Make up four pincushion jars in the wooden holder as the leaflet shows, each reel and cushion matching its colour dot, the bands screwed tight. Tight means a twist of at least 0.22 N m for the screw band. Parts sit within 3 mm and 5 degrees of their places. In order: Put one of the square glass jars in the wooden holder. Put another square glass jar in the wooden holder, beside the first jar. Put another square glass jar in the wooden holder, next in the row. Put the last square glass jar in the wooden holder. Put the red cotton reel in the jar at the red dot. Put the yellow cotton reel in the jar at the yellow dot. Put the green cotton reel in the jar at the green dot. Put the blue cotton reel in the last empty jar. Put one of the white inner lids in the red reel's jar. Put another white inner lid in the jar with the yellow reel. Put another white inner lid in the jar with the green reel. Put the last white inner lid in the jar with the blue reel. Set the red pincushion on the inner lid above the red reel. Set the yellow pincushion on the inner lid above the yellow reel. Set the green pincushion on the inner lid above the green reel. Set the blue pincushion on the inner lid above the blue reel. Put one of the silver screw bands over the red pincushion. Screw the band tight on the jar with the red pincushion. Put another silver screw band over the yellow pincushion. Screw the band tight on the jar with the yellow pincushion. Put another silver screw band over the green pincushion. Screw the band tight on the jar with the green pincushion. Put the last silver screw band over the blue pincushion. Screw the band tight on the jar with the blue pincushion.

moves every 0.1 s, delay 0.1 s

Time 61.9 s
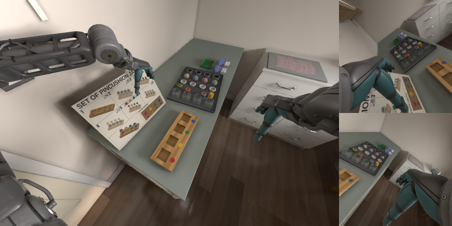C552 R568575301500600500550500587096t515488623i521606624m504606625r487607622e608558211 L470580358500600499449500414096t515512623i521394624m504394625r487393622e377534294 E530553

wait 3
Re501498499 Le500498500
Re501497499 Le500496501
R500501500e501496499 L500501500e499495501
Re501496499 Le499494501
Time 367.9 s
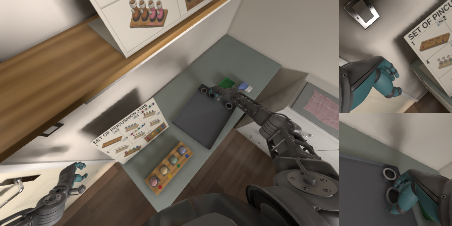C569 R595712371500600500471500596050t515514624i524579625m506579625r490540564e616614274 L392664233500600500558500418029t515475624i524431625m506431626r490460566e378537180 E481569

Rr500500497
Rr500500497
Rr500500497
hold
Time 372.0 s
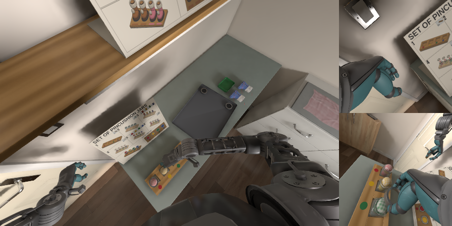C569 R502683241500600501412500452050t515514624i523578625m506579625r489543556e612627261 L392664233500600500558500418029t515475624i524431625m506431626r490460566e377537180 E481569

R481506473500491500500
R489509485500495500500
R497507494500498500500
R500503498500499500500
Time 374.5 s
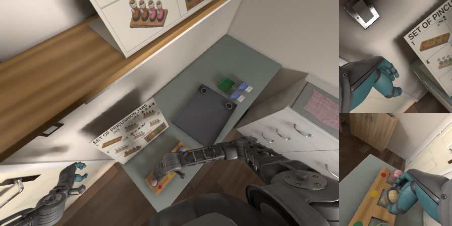C569 R493693229511599508421513440050t515514624i524578625m506579625r489543556e594637258 L392664233500600500558500418029t515475624i524431625m506431626r490460566e378537180 E481569

R502501502495500507500
R501501502496501506500
R500501501497501504500t500508500i500496500m500496500
Rt501500500i500499500m500499500
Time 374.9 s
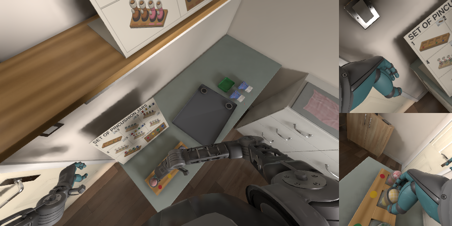C568 R494693229501600501420502440050t515514624i524578625m506579625r489543556e599635258 L392664233500600500558500418029t515475624i524431625m506431626r490460566e378537180 E481569

Rt500498500i500502500m500502500
Rt500496500i500504500m500504500
Rt500494500i500507500m500507500r500499502
Rt500495500i500506500r501498506
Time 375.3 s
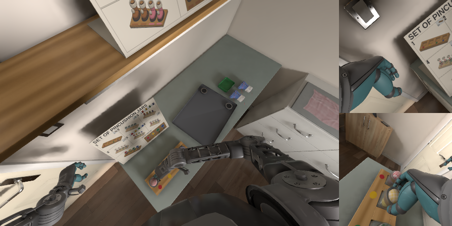C569 R494694229500600500420500440055t515511624i524581625m506581626r489543556e600635258 L392664233500600500558500418029t515475624i524431625m506431626r490460566e378537180 E481569

Rt500498500r501498508
Ri500501500
Rr500500504
hold
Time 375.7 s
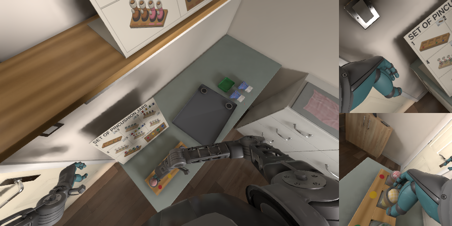C569 R494694229500600500420500440065t515507624i524587626m506587626r490540563e600635258 L392664233500600500558500418029t515475624i524431625m506431626r490460566e378537180 E481569

Rr500500502
R500501499
R500502499
R500502499
hold
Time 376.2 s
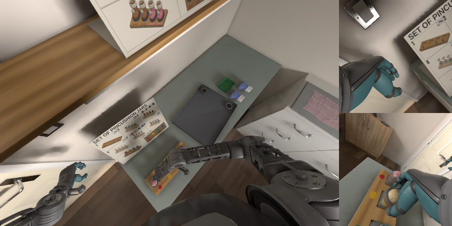C568 R494694229500600500420500440065t515507624i524587626m506587626r490541566e600635258 L392664233500600500558500418029t515475624i524431625m506431626r490460566e378537180 E481569

R500501500
hold
hold
hold
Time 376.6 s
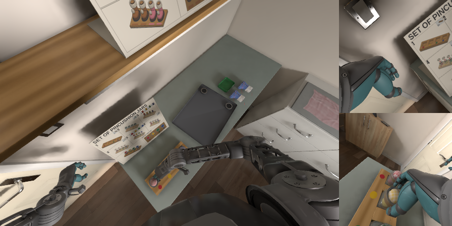C569 R494694229500600500420500440065t515507624i524587626m506587626r490541566e599635258 L392664233500600500558500418029t515475624i524431625m506431626r490460566e378537180 E481569

Re498497509
Re495492521
Re493488528
Re491486530
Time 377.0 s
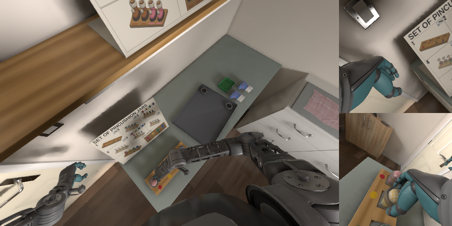C569 R493694229500600500420500440065t515507624i524587626m506587626r490541566e599633262 L392664233500600500558500418029t515475624i524431625m506431626r490460566e378537180 E481569

Re490485529
Re488484527
Re487484526
Re486483525
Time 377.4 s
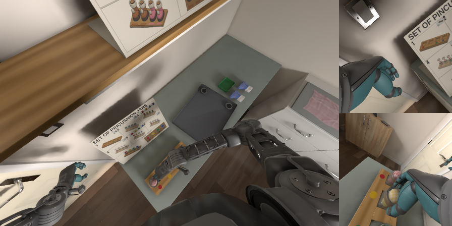C569 R494694228500600500420500440065t515507624i524587626m506587626r490541566e594627275 L392664233500600500558500418029t515475624i524431625m506431626r490460566e378537180 E481569

Re485483524
R499500501e483482523
Re482481522
Rt500505500i500495500m500495500e483483519
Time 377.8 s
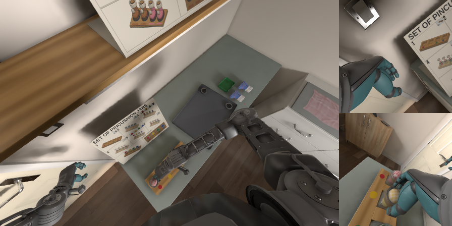C569 R493694229500600500420500440065t515507624i524587626m506587626r490541566e588619285 L392664233500600500558500418029t515475624i524431625m506431626r490460566e378537180 E481569

hold
Ri500495500m500495500
Rt500504500i500495500m500495500
Rt500504500i500495500m500495500
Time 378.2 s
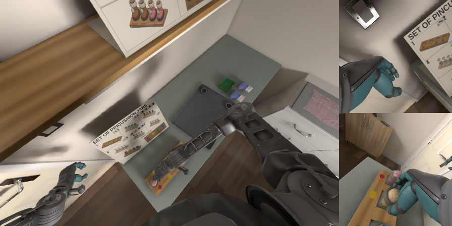C569 R493694228500600500420500440055t515511625i524581626m506581626r490541566e584615290 L392664233500600500558500418029t515475624i524431625m506431626r490460566e378537180 E481569

Rt500499500i500499500m500494500
Rt500503500i500499500m500499500
Rt501509499i499497499m500497498r500500498
R501500501t501515498i499494499m500495498r500500497
Rr500500497
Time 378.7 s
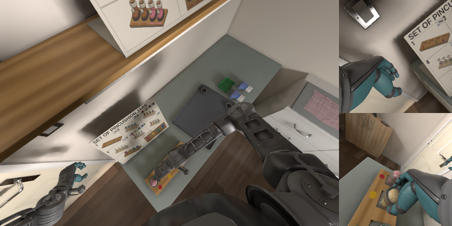C569 R493694228500600500420500440052t515512625i524579625m506579626r490541566e584615290 L392664233500600500558500418029t515475624i524431625m506431626r490460566e378537180 E481569

Rt500513499i499492500m500492499r500500497
Rr500500497
Rr500500497
hold
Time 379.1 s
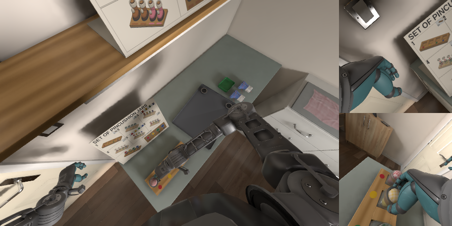C569 R494694229500600500420500440050t515513624i524579626m506579625r490541561e584615290 L392664233500600500558500418029t515475624i524431625m506431626r490460566e378537180 E481569

R500500500500503500500r500501497
R500500500500514500500
R500500499500528500500
R500501499500539500500t501514498r500501498
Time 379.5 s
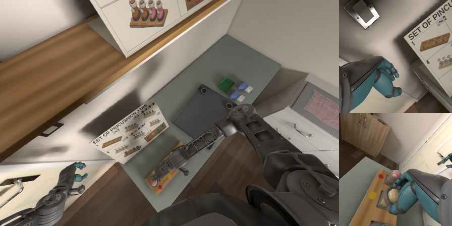C568 R493694229500600500415500447050t515513625i524578626m507578626r490541558e587618287 L392664233500600500558500418029t515475624i524431625m506431626r490460566e378537180 E481569

R499501500501546500500e534534439
R499500501501551500500
R499500501501554500500e513530431
R500501500502555500500
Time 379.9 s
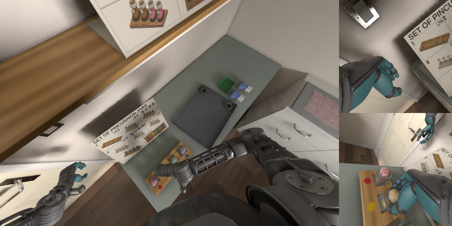C569 R493695229500600499401501510050t514513624i524578626m507578626r490542556e601632262 L392664233500600500558500418029t515475624i524431625m506431626r490460566e377537180 E481569

R499501500502555501500e489523434
R499501500501555501500
R499500500501555500500e471514440
R500500499501555500500
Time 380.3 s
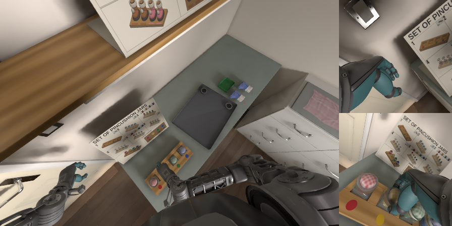C569 R493695229500600499440501580050t514512624i524578626m507578625r490542556e598642234 L392664233500600500558500418029t515475624i524431625m506431626r490460566e378537180 E481569

R500501500501555500500t503515499i500495499m499494499r500501500e459505447
R500501499501555499500
R500500499501553499500
R501500499500541500500e465496471
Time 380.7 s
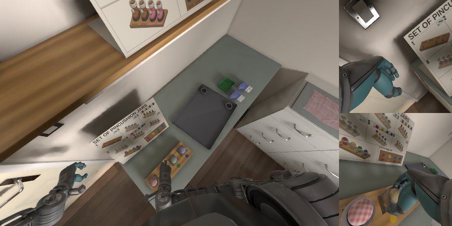C569 R494695229500600500518500598050t514512624i524578626m506578626r490543556e581644211 L392664233500600500558500418029t515475624i524431625m506431626r490460566e377537180 E481569

R501501499500526500500e477499491
R501501500500519499500e483501502
R500501500500517499500t500511499m500495499e485501505
R500501500500510500500t500504500i500498500m500498500
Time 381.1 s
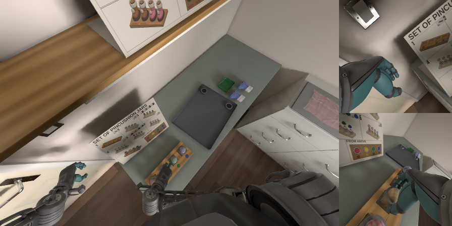C569 R494695229500600500561500579050t516513625i524578625m506578626r490543556e570643204 L392664233500600500558500418029t515475624i524431625m506431626r490460566e378537180 E481569

R500500500500504500500t500499500i500501500m500501500
Rt501497500i500503500m500503500
Rt500496500i500505500m500505500
Rt500493500i500508500m500508500r500498504
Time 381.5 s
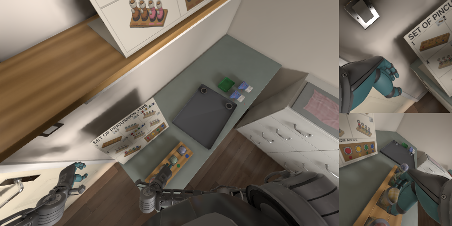C569 R494695229500600500569500573054t515511625i524580625m506580626r490543556e567643204 L392664233500600500558500418029t515475624i524431625m506431626r490460566e378537180 E481569

R500500500t500496500i499506500r500497506
Rt500499500i499503500r500497507
Rr500499505
Rr500500504
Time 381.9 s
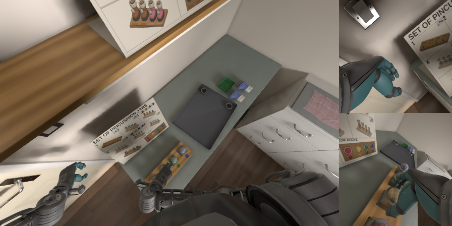C569 R494695229500600500568500573066t515506625i524587626m506587626r490540562e567643204 L392664233500600500558500418029t515475624i524431625m506431626r490460566e378537180 E481569

hold
Rm500499500
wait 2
R500500500500498500500
R500500500500487500500e510499497
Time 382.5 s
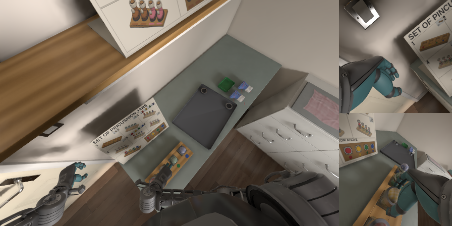C569 R494695229500600500568500573065t515506625i524587626m506587626r490540566e567643204 L392664233500600500558500418029t515475624i524431625m506431626r490460566e378537180 E481569

R499500500500474500500e520498493
R499500499500461500500
R498500500500451500500
R499499501501447500500
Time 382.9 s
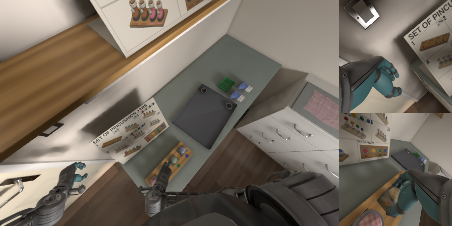C569 R494695228500600499538500592065t515506625i524587626m506587626r490540566e576643205 L392664232500600500558500418029t515475624i524431625m506431626r490460566e378537180 E481569

R499500500500446500500
R500500499499445500500e540495554
R500500500499445500500
R500500501499446500500e528486562
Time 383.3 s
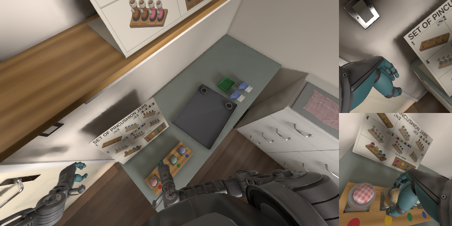C569 R493695228501600500459500591065t515506625i524587626m506587626r490540566e594643224 L392664233500600500558500418029t515475624i524431625m506431626r490460566e378537180 E481569

R500500500499446501500
R500500501499446501500e511479567
R501500501499446500500
R500499502499448500500
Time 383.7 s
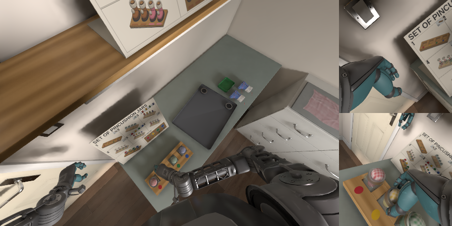C568 R493695228500600501405500532065t515506625i524587626m506587626r490540566e602636251 L392664233500600500558500418029t515475624i524431625m506431626r490460566e378537180 E481569

R500499501498450500500e473467570
R500500501498460499500
R500500503499473499500t500502500i500498500m500497500
R500500500499481500500t500504500i500496500m500495500
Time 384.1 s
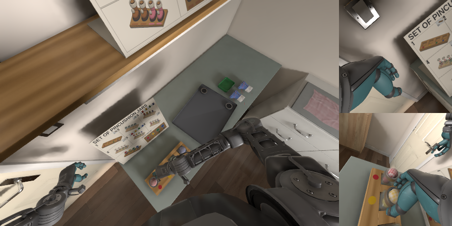C568 R493695228500600501408500462065t515506625i524587626m506587626r490540566e594624278 L392664233500600500558500418029t515475624i524431625m506431626r490460566e378537180 E481569

R500500500499483500500i500496500m500495500
R500500501499488499500t500504500i500496500m500494500
Rt500504500i500495500m500494500
Rt500504500i500495500m500494500
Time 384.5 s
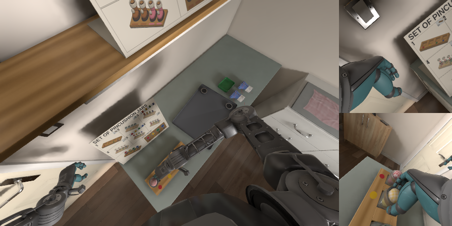C568 R493695228499600500420500440056t515510625i523583626m506581626r490540566e586617287 L392664233500600500558500418029t515475624i524431625m506431626r490460566e378537180 E481569

Rt500499500i500495500m500500499
Ri500499500m500498499
Rt500505500i500498500m500496499
Rt500511499i500496499m500493499r500500497
